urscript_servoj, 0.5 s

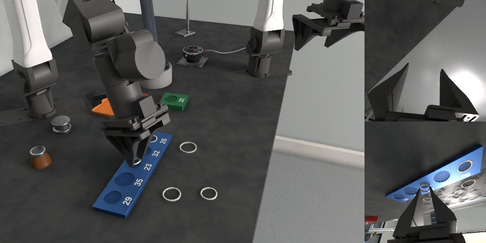R joints 29 3 124 30 90 0, 340 -144 29, 34 20 -92, -49 87 0, 22. L joints 2 -4 100 86 89 -3, 259 294 162, -3 -1 -100, 7 100 -1, 75. Camera 832 -240 436, -78 30 -55, 36 93 0
servoj([0.5066, 0.0443, 2.1645, 0.5256, 1.5658, -0.0078]) # right
rq_move(181) # right
servoj([0.0279, -0.0766, 1.7426, 1.5010, 1.5586, -0.0473]) # left
rq_move(0) # left

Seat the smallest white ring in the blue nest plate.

servoj([0.5050, 0.0257, 2.2106, 0.4759, 1.5657, -0.0084]) # right
rq_move(215) # right
